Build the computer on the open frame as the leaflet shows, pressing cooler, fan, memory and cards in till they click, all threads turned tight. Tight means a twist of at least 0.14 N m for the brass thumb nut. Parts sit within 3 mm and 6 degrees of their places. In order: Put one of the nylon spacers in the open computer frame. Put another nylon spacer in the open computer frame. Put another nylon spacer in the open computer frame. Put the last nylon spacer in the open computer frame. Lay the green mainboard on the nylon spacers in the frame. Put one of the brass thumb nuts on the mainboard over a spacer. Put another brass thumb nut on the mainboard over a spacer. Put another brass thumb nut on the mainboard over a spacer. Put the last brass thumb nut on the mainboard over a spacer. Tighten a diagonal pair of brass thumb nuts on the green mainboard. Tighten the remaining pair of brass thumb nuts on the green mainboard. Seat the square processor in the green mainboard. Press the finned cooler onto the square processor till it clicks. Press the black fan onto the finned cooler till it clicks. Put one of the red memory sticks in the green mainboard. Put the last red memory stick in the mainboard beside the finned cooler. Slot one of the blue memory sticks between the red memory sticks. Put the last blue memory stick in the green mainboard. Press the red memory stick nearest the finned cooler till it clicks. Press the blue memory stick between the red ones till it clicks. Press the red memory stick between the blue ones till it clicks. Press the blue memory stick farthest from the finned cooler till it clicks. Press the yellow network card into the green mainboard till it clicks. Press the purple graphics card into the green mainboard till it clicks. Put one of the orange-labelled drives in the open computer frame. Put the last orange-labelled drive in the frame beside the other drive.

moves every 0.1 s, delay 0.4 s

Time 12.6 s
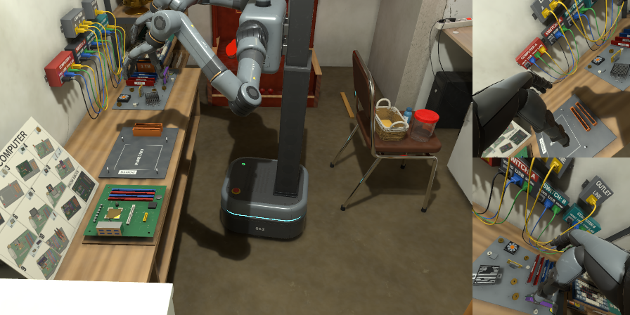C536 R396656677500600500401500517096t517487622i529606624m506607625r482607621e454628757 L415650579499600500599501483096t517513622i529394623m506393625r482393621e503661552

hold
R500498500 L500498500
R500494500e500494500 L500494500e500494500
R500489500e500488500 L500489500e501489500
R501484500e500483500 L501484500e501484500
R501479501e500481500 L501479501e499481500
R500474501e500478500 L500474500e498477499
R500476500e500478499 L500475500e498477499
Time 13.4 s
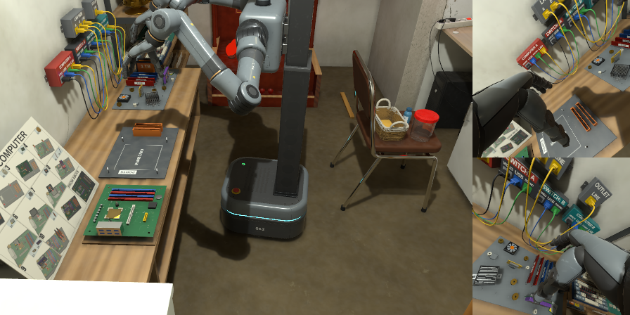C536 R396654677500600500401500517096t517487622i529606624m506607625r482607621e454627757 L415648579499600500599501483096t517513622i529394623m506393625r482393621e503660552

R500480500e500480500 L500479500e500480500
R500480500e500480500 L500480500e500480500
R500480500e500480500 L500480500e500480500
R500479500e500480500 L500480500e500480500
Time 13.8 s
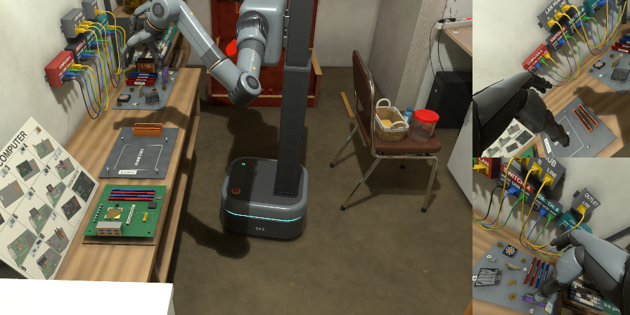C536 R396645677500600500401500517096t517487622i529606624m506607625r482607621e454619757 L415638579499600500599501483096t517513622i529394623m506393625r482393621e502652552

R500480500e500480500 L500480500e501480500
R500480500e500480500 L500480500e500480500
R501481500e500481500 L500481500e500481500
R501481500e500481500 L500481500e500481500
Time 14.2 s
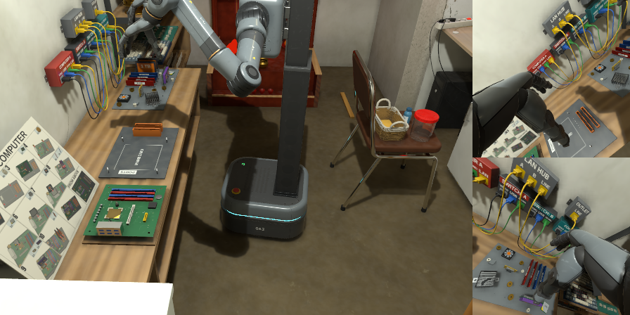C536 R396636677500600500401500517096t517487622i529606624m506607625r482607621e454610756 L415629579499600500599501483096t517513622i529394623m506393625r482393621e502643552

R500482500e500481500 L500482501e500481500
R500482501e500482500 L501482501e500482500
R500483501e500483500 L501483500e500483500
R500483500e500483500 L500483500e500483500
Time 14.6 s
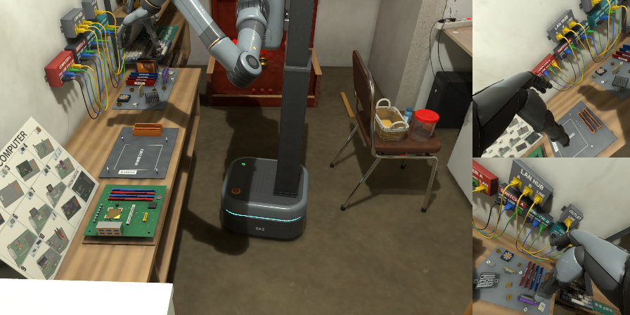C536 R397627677500600500401500517096t517487622i529606624m506607625r482607621e454601756 L415621579499600500599501483096t517513622i529394623m506393625r482393621e502634552

R500482500e500483500 L500482500e500483500
R500482500e500482500 L500481500e500482500
R500482500e500482500 L500482500e500482500
R501482500e500482500 L500482500e500482500
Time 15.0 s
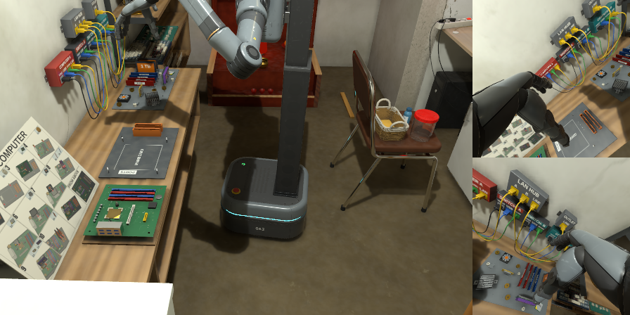C536 R396620677500600500401500517096t517487622i529606624m506607625r482607621e454593757 L415613579499600500599501483096t517513622i529394623m506393625r482393621e502627552

R501482500e500482500 L500483500e500483500
R500483500e500483500 L500483500e501483501
R500487500e500483501 L500487500e503484501
R500493500e500489501 L500492501e503489501
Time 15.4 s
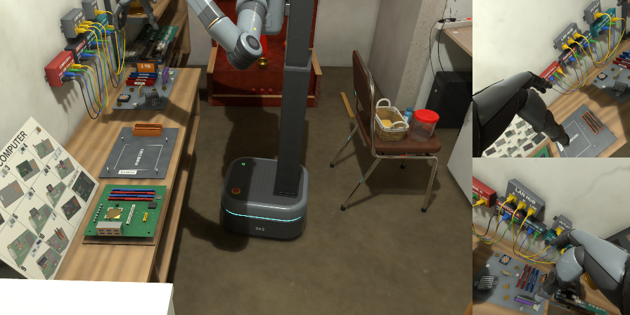C536 R396612677500600500401500517096t517487622i529606623m506607625r482607621e454586756 L415605579499600500599501483096t517513622i529394623m506393625r482393621e502619552

hold
hold
hold
hold
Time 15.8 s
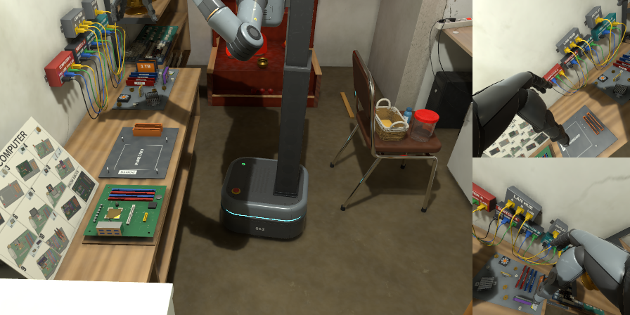C536 R397605677500600500401500516096t517487622i529606623m506607625r482607621e454578757 L415599579499600500599501483096t517513622i529394623m506393625r482393621e503611552

hold
L501499500 B500500501
B500500505
B500500512
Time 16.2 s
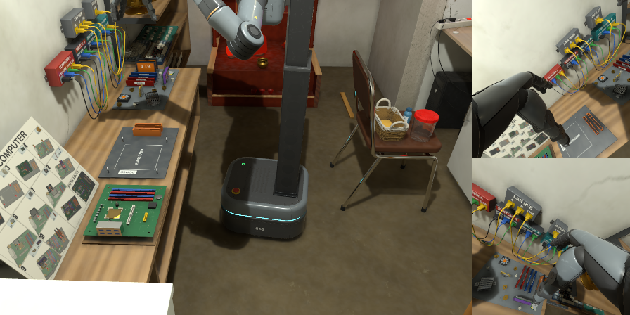C536 R396606677500600500401500517096t517487622i529606623m506607625r482607621e454577757 L415599579499600500599501483096t517513622i529394623m506393625r482393621e503611552

R500499500 B500500521
L501500498 B500500529
R501499498 B500500535
B500500541
B500500547
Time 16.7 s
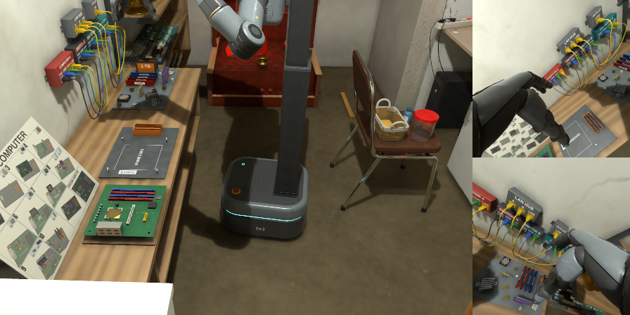C536 R396605675500600499401500515096t517487622i529606623m506607625r482607621e453577756 L416599578499600500599501484096t517513622i529394623m506393625r482393621e505611552

R500500500 B500500553
B500500558
B500500564
L501500499 B500500569
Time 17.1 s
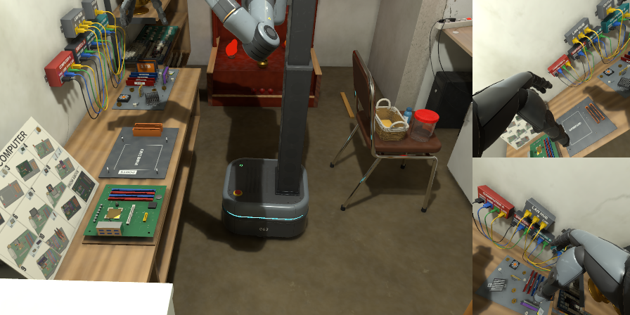C536 R397605661500600499400500505096t517487622i529606623m506607625r482607621e445577747 L426599566499600500600501494096t517513622i529394623m506393625r482393621e517611550

R501499499 B500500573
L502499500 B500500577
B500500579
R501500500 B500500581
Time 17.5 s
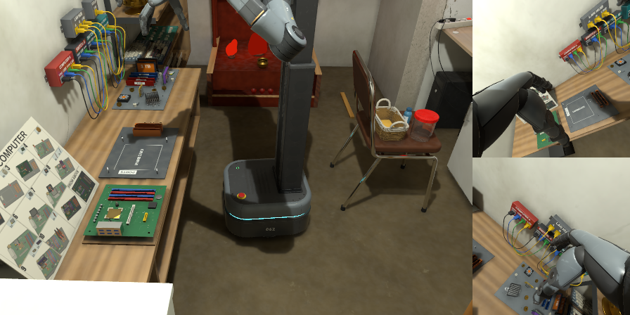C536 R401605638500600499401500488096t517487622i529606623m506607625r482607621e433577730 L446599549499600499599501512096t517513622i529394623m506393625r482393621e538611549

B500500585
B500500586
B500500586
B500500586
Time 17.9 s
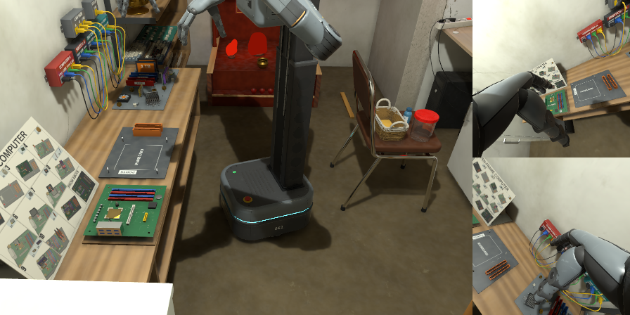C536 R412605608500600500406500466096t517487622i529606623m506607625r482607621e423577706 L476599533499600499594501533096t517513622i529394623m506393625r482393621e566611553

B500500586
B500500585
B500500581
B500500578
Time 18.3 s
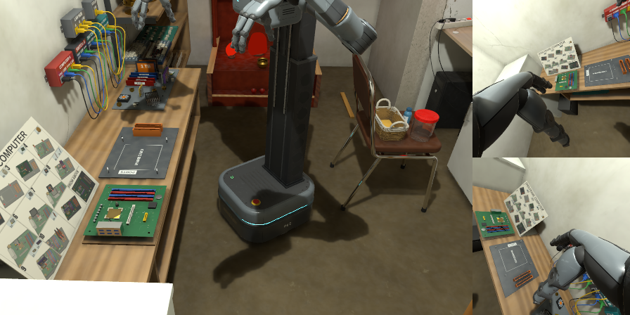C536 R433605580500600500417500444096t517487622i529606623m506607625r482607621e419577677 L513599522500600499583501556096t517513622i529394623m506393625r482393621e595611564

B500500576
B500500572
B500500567
L499500500 B500500563
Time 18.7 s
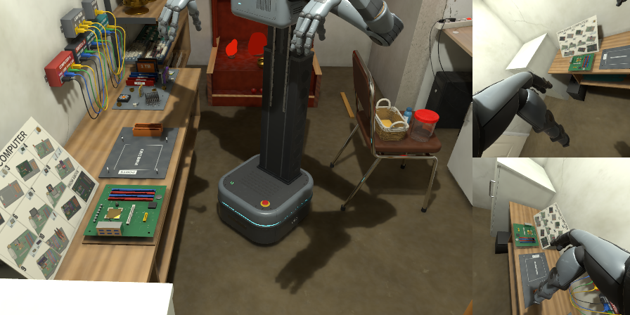C536 R459605557500600500434500425096t517487622i529606623m506607625r482607621e421577648 L551599522500600499566501575096t517513622i529394623m506393625r482393621e620611583

R499500501 B500500557
B500500552
B500500546
B500500539
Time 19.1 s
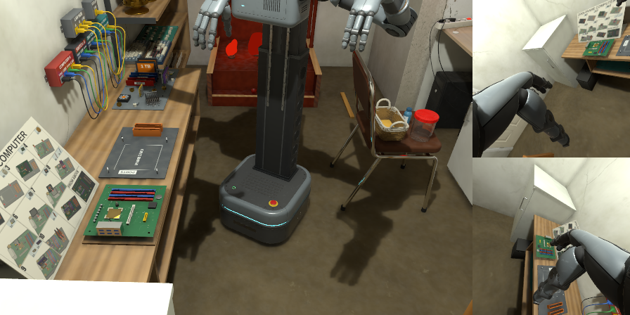C536 R486605544500600500452500412096t517487622i529606623m506607625r482607621e429577624 L584599529500600499548501587096t517513622i529394623m506393625r482393621e638611604

B500500532
R498499500 L498500500 B500500525
B500500518
R498500500 L498499499 B500500511
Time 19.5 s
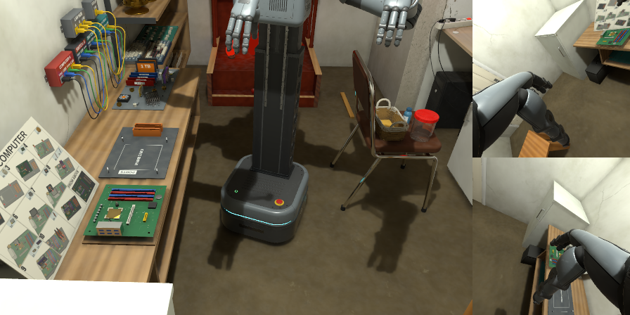C536 R507605538500600500466500406096t517487622i529606623m506607625r482607621e438577608 L606599539500600499534501594096t517513622i529394623m506393625r482393621e648611621

hold
B505500500
B514500499
B524500499
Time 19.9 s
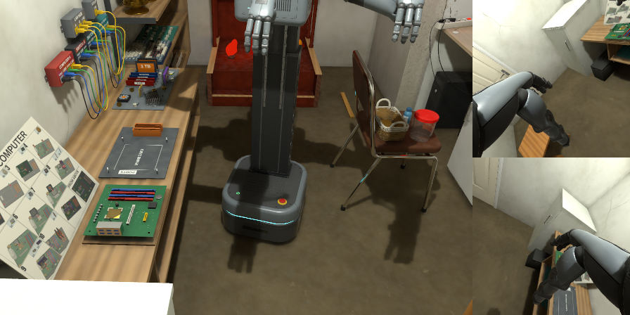C536 R518605536500600500474500403096t517487622i529606623m506607625r482607621e444577601 L616599545500600499526501596096t517513622i529394623m506393625r482393621e651611630

B533500499
B541500500
B548500500
B554500500
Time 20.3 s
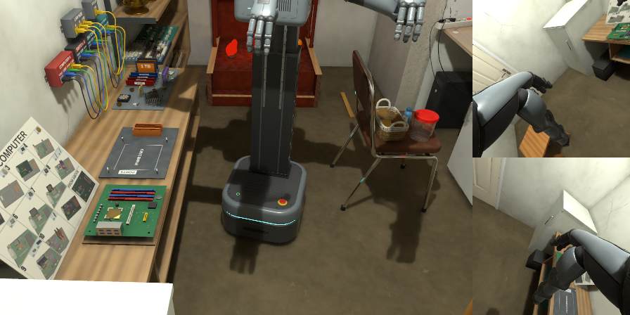C536 R518605535500600499475499403096t517487622i529606623m506607625r482607621e443577598 L617598544500600499526501597096t517513622i529394623m506393625r482393621e651610628

B560500500
B564500500
B568500500
B569500500
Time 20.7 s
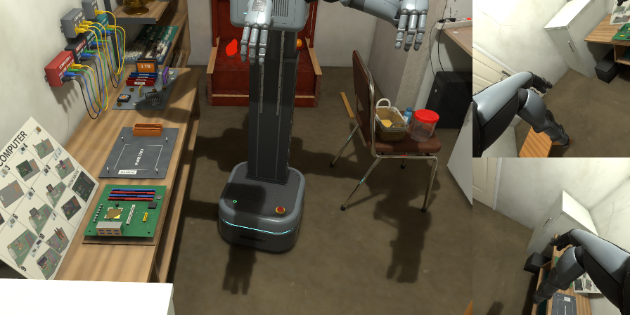C536 R514605518500600500475500403096t517487622i529606623m506607625r482607621e439577582 L612599527500600499526501597096t517513622i529394623m506393625r482393621e647611612

B570500500
B568500500
B567500500
B563500500
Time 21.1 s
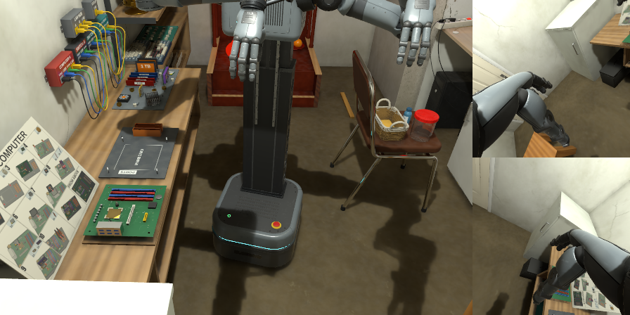C536 R506605491500600500475500403096t517487622i529606623m506607625r482607621e432577555 L605599501500600499526501597096t517513622i529394623m506393625r482393621e640610586

B560500499
B554500499
B547500500
L500499503 B539500500
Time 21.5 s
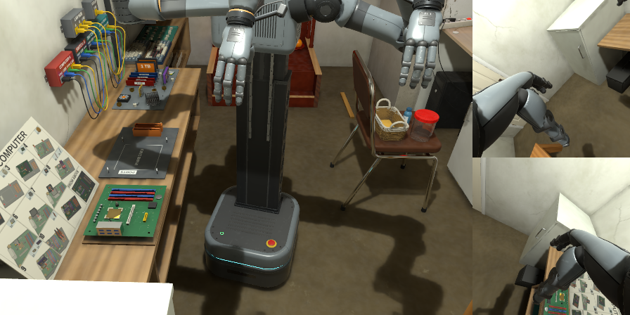C536 R499605462500600500475500403096t517487622i529606623m506607625r482607621e424577527 L597599472500600499526501597096t517513622i529394623m506393625r482393621e632610557

B530500500
B521500500
B512500500
B504500499
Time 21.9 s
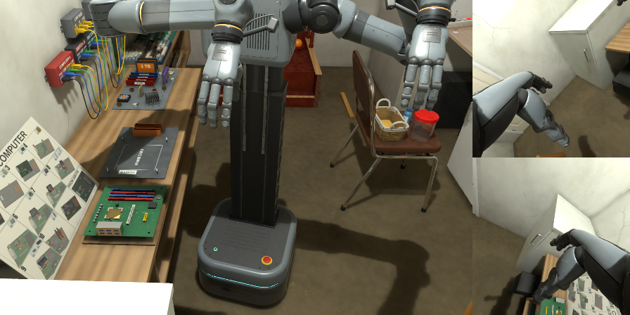C536 R492606439500600500474500403096t517487622i529606623m506607625r482607621e418577504 L591599448500600499526500597096t517513622i529394623m506393625r482393621e626610534

B500500494
B500500487
B500500477
R497501499 B500500469
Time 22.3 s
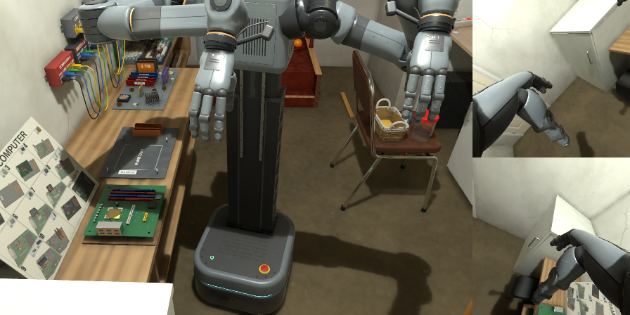C536 R490606429500600500474500403096t517487622i529606623m506607625r482607621e416577494 L588599439500600499526500597096t517513622i529394623m506393625r482393621e623610525

R497501499 L497500498 B500500461
B500500454
R499499501 B500500448
B500500442
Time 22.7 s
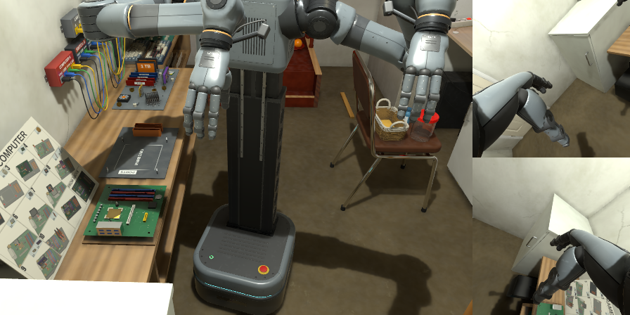C536 R486605431500600499471500404096t517487622i529606623m506607625r482607621e413577497 L585599437500600499529501596096t517513622i529394623m506393625r482393621e622611521

L499500500 B500500437
B500500432
R498500500 B500500427
B500500422
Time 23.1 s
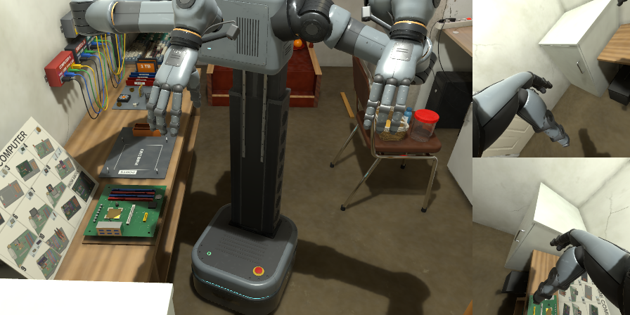C536 R467605435500600500459500409096t517487622i529606623m506607625r482607621e405577510 L566599427500600499541501591096t517513622i529394623m506393625r482393621e615610506

B500500419
B500500417
B500500416
R500500501 B500500416
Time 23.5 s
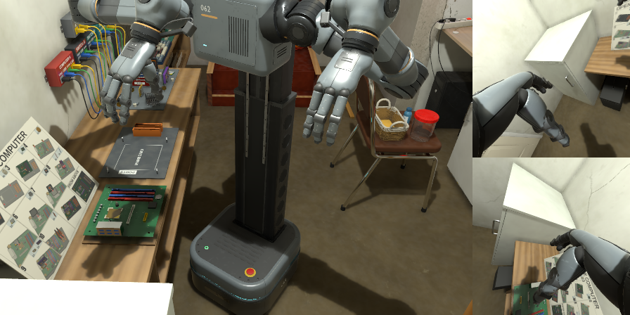C536 R442605445500600500442500419096t517487622i529606623m506607625r482607621e395577532 L537599418500600499559501581096t517513622i529394623m506393625r482393621e600610485

B500500414
B500500415
B500500417
B500500421
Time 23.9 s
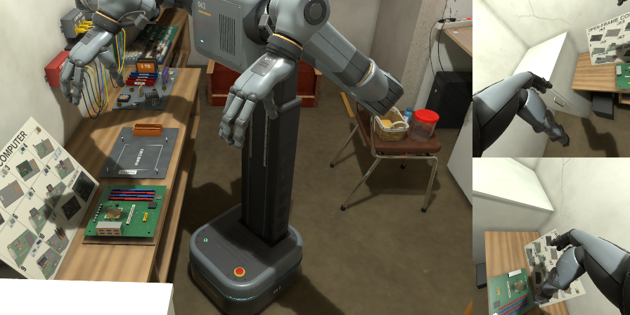C536 R414605464500600499424500435096t517487622i529606623m506607625r482607621e390577560 L500599415500600499577501564096t517513622i529394623m506393625r482393621e578610465

B500500423
B500500427
B500500431
B500500437
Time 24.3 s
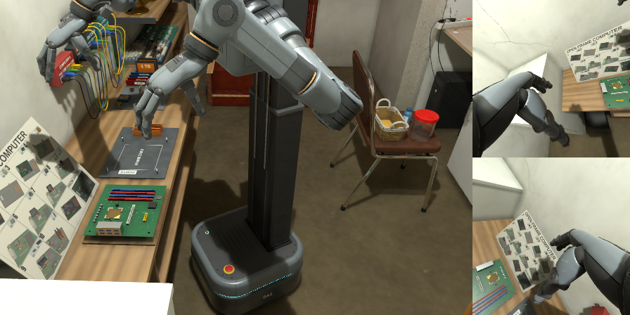C536 R391605491500600499410500456096t517487622i529606623m506607625r482607621e392577589 L462599421500600499590501543096t517513622i529394623m506393625r482393621e550610450

B500500444
R501500499 B500500450
B500500457
L501500499 B500500465
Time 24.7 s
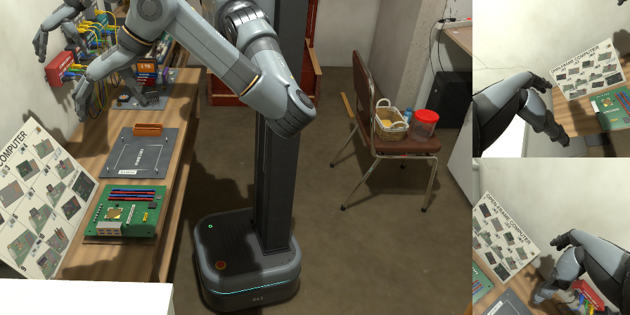C536 R377605518500600499403500477096t517487622i529606623m506607625r482607621e399577614 L431599435499600499597501522096t517513622i529394623m506393625r482393621e523610443

R501499499 L501500499 B500500472
L501500499 B500500480
L501500499 B500500488
R500500499 L502500499
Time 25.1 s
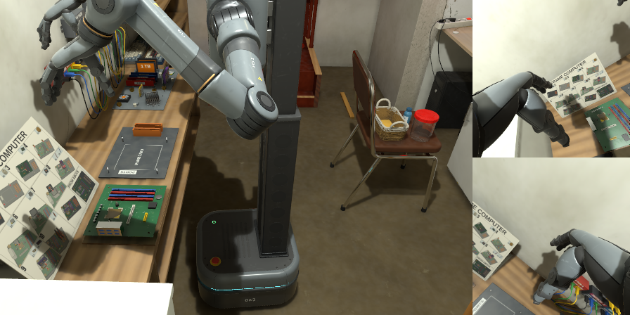C536 R371605538500600499400500493096t517487622i529606623m506607625r482607621e408577629 L412599448499600499600501507096t517513622i529394623m506393625r482393621e504610442

hold
hold
hold
hold
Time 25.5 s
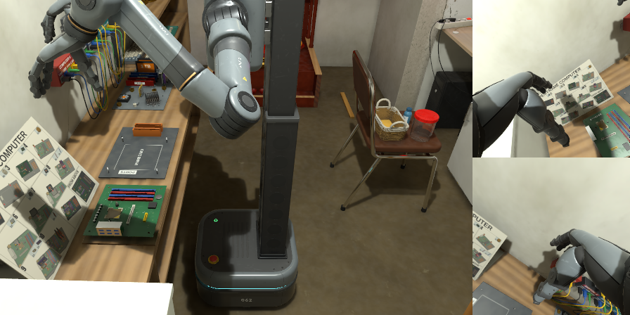C536 R370605547500600499400500499096t517487622i529606623m506607625r482607621e412577636 L404599454499600499600501501096t517513622i529394623m506393625r482393621e496610443

hold
Rm500498500
Rm500481499r501490501
Rm500456486r504458495
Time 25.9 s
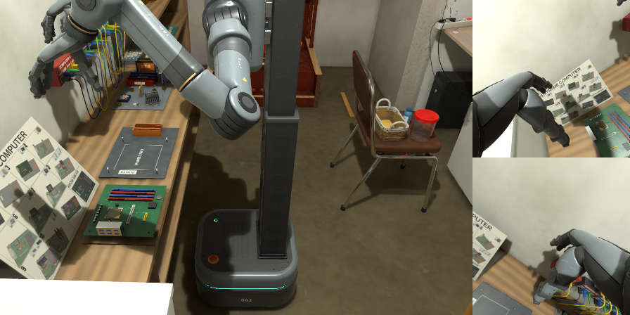C536 R370605547500600500400500499096t517487622i529606623m506607625r482607621e412577635 L405599454499600500600501501096t517513622i529394623m506393625r482393621e496611443

Ri500499500m500445464r505437468
Rm500459457r504449449
Rm500482469r501477454
hold
